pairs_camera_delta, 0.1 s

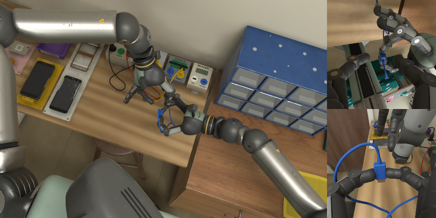R -13 14 1028, -94 -22 27, 32 -87 38, 11, tips 0 -17 128, 23 79 145, 0 12 130, -23 77 145. L -15 -26 1002, 23 68 69, 91 9 -40, 38, tips 0 29 145, 23 -102 129, 0 -27 146, -23 -103 129. Base. Camera 1126, 9 -37 -92

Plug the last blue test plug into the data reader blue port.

R: position x=+1 y=+0 z=+1 grip=-11 thumb thumb_x=+0 thumb_y=+11 thumb_z=-6 index index_x=+0 index_y=+1 index_z=+0 middle middle_x=+0 middle_y=-18 middle_z=-11 ring ring_x=+0 ring_y=+0 ring_z=+0 | L: position x=+1 y=+0 z=+1 rotation rx=+0.0 ry=+0.0 rz=+0.0 grip=+1 thumb thumb_x=+0 thumb_y=+0 thumb_z=+0 index index_x=+0 index_y=+0 index_z=+1 middle middle_x=+0 middle_y=+0 middle_z=+0 ring ring_x=+0 ring_y=+0 ring_z=+0 | base forward=-1 left=-46 turn_left=+0.0
